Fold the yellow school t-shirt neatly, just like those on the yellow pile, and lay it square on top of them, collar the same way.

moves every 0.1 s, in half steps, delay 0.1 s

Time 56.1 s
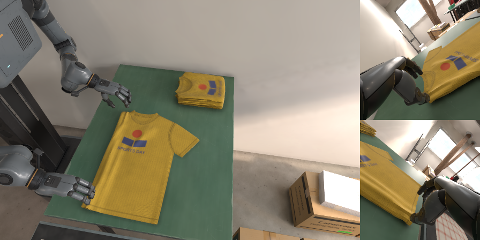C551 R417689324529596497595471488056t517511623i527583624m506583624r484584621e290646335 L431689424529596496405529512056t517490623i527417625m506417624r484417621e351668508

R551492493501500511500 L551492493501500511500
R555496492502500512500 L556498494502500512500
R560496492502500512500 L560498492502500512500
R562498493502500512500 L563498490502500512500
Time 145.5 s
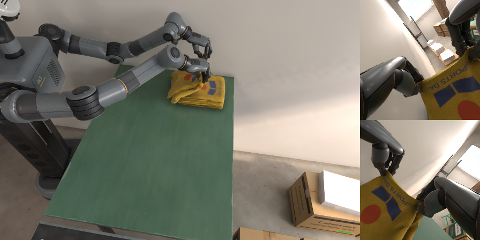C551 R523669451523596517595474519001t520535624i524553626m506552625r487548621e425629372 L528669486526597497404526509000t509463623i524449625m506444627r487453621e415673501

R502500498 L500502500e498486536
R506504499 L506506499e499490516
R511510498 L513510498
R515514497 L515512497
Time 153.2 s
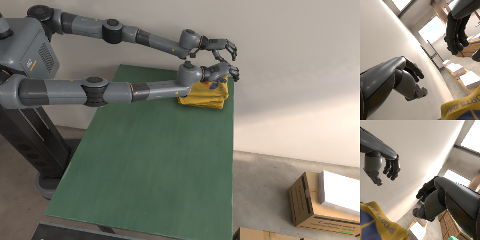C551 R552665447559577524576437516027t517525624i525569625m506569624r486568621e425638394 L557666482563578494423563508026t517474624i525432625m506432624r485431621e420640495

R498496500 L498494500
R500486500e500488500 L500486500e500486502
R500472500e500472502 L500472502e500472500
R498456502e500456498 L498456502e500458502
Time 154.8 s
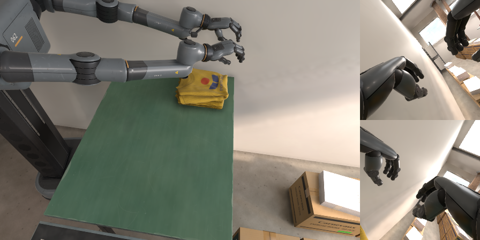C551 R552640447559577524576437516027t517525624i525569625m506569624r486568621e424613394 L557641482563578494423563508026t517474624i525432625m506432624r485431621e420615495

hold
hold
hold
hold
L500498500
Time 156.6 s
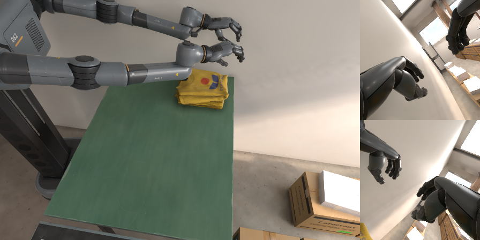C551 R550641446558577526576437518045t517517624i526578625m506578625r485577621e426612385 L557641482563578494423563508026t517474624i525432625m506432624r485431621e420617495

R470508488498486500500
R468510486498486500500
R466514486498486500500
R466514488498484500500
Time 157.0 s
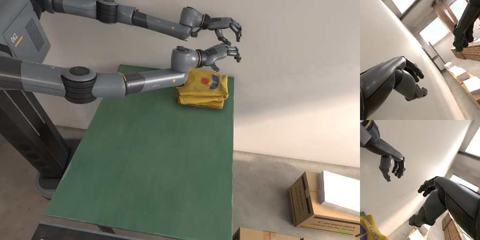C551 R543643443556578530573437526070t517503624i528590625m506590625r484590621e426612372 L557641482563578494423563508026t517474624i525432625m506432624r485431621e420617495

R466516488498484502500
R465518490498484502500
R465518492498482500500
R465520494498482500500
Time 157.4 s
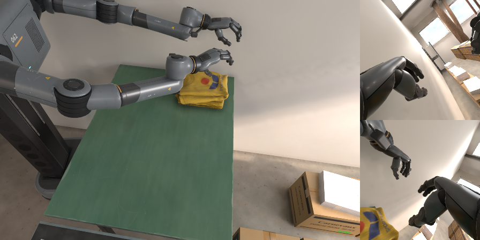C551 R535646441552578534570438535071t517503624i528591625m506591625r484590621e424615362 L557641482563578494423563508026t517474624i525432625m506432624r485431621e420617495

R466522496498482502500
R467524500498482502500
R467526502496482499500
R469526503496484499500
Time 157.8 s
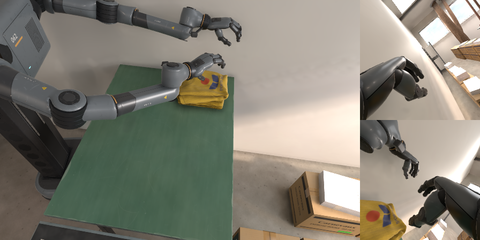C551 R528651440547579540565439546071t517503624i528591625m506591625r484590621e421620356 L557641482563578494423563508026t517474624i525432625m506432624r485431621e420617495

R469528503498484502500
R469530503498482502500
R471530503498482500500
R473530503498484500500
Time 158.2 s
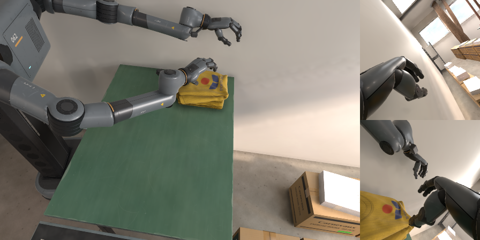C551 R521657441542580543558440555071t517503624i528591625m506591625r484590621e418624353 L557641482563578494423563508026t517474624i525432625m506432624r485431621e420617495

R473532501498486500500
R475530502498486500500
R479528502498486502500e491522504
R481528503498486502500e493520507
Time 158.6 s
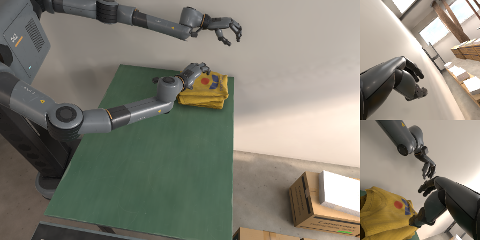C551 R515663441537580546551440562071t517503624i528591625m506591625r484590621e416629352 L557641482563578494423563508026t517474624i525432625m506432624r485431621e420617495

R481528503498488500500
R484526501498490500500
R486522499498490500500
R490516500
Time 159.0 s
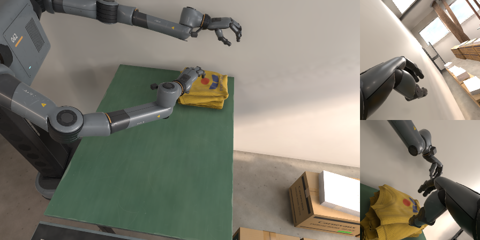C551 R511669442533581548545442567071t517503624i528591625m506591625r484590621e414633353 L557641482563578494423563508026t517474624i525432625m506432624r485431621e420617495

hold
R498500502500498500500
hold
hold
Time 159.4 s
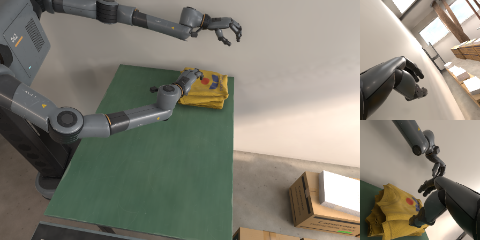C551 R509672442531581549543442569071t517503624i528591625m506591625r484590621e414634354 L557641482563578494423563508026t517474624i525432625m506432624r485431621e420617495

L498500498
L498506489502500502500
L492514474501498506500
R500500500 L486520455502498511500e497514493
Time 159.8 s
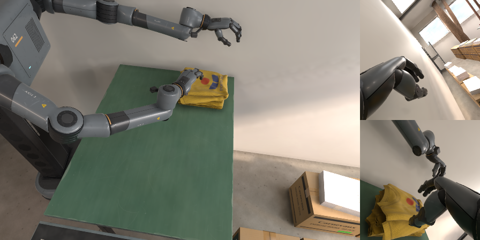C551 R509671442531581549543442569071t517503624i528591625m506591625r484590621e414634354 L557641481562578494422562508026t517474624i525432625m506432624r485431621e420617495

L477524439503500515500e496522491
L469518425505500517500e494524487
L459510425505500519500e492530488
L450498430504502521500e490532488
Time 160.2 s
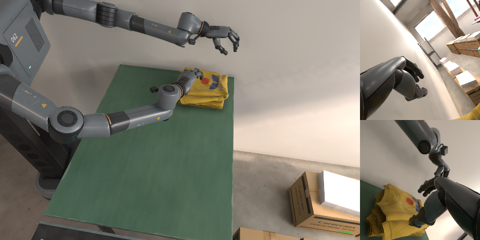C551 R509672442531581549543442569071t517503624i528591625m506591625r484590621e414634354 L552646469554584496416554508026t517474624i525432625m506432624r485431621e419621493

L442482449506502523500e488534488
L434468472508500526500e486534485
L427462501506500525500e484538489
L423458531504500525500e485536491
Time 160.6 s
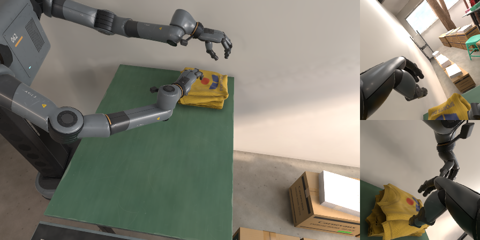C551 R509672442531581549543442569071t517503624i528591625m506591625r484590621e414634354 L542645458542591499410542510026t517474624i525432625m506432624r485431621e416629491

L423462557503500527500e484534489
L422470571501498527500e484530489
L425480578502498525500e485526491
L429488577500498522500e487522492
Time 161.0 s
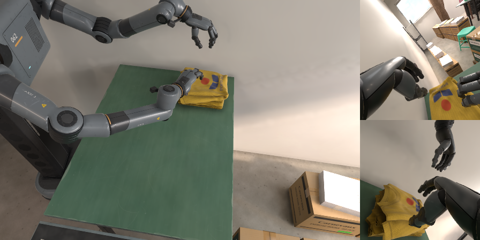C551 R509671442531581549543442569071t517503624i528591625m506591625r484590621e414634354 L522636467522597500403522510026t517474624i525432625m506432624r485431621e412637489

L437496566498500520500e489518494
L452500550499500516500e493510495
L470502531500500510500e496504497
R500500498 Le500500502
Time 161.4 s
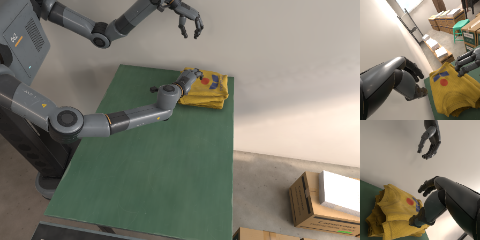C551 R509671442531581549543442569071t517503624i528591625m506591625r484590621e414634354 L509635481509600499401509509026t517474624i525432625m506432624r485431621e409641488

L498500500
hold
hold
R500504500
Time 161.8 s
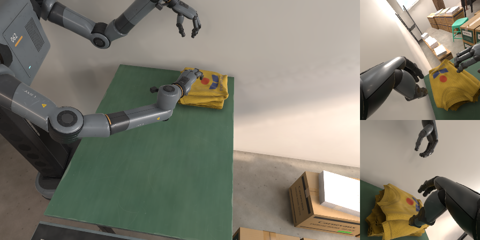C551 R509672442531581549543442569071t517503624i528591625m506591625r484590621e414634354 L507635482507600499401507509026t517474624i525432625m506432624r485431621e409642488

R502510502502498500500 L500500502
R504516503504496499500
R506518501
R506518501502496498500
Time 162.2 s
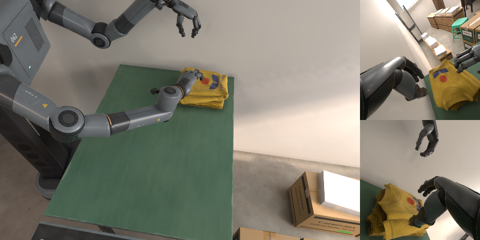C551 R510673442531581551542441569071t517503624i528591625m506591625r484590621e413636356 L507635483507600499401507509026t517474624i525432625m506432624r485431621e409642488

R506518503505496497500
R505520505505494497500
R505520505504494499500
R507518505504496499500
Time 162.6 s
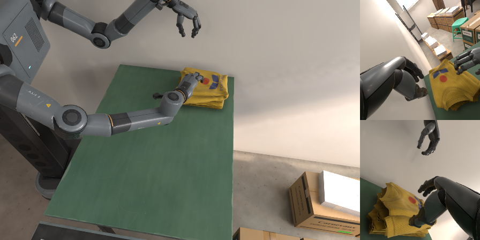C551 R511678443530579554538438569071t517503624i528591625m506591625r484590621e413639361 L507635483507600499401507509026t517474624i525432625m506432624r485431621e409642488

R505520507505496497500
R504518509503496496500
R504518509502496498500
R506514509504496499500
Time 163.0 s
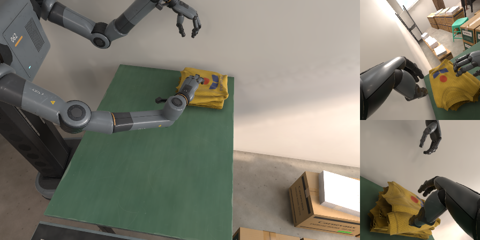C551 R512681444530576557535436568071t517503624i528591625m506591625r484590621e414641368 L507635483507600499401507509026t517474624i525432625m506432624r485431621e409642488

R504514509504496499500
R504510511502496498500
R503508509
R501506504
